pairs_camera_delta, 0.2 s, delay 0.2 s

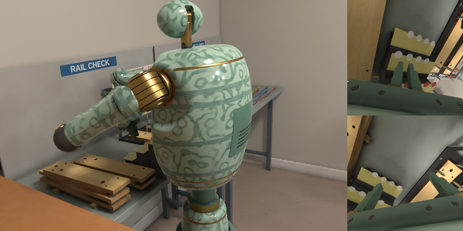R -245 17 1511, 6 95 29, -23 -27 93, 110. L -168 86 1319, 21 78 59, 36 -63 69, 12. Base. Camera 623, -6 -95 -29

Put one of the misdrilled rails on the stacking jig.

R: position x=+1 y=+0 z=+0 rotation rx=+0.0 ry=+0.0 rz=+0.1 grip=+1 | L: position x=+1 y=+0 z=+0 rotation rx=+0.0 ry=+0.0 rz=+0.1 | base forward=-7 left=+60 turn_left=+3.1
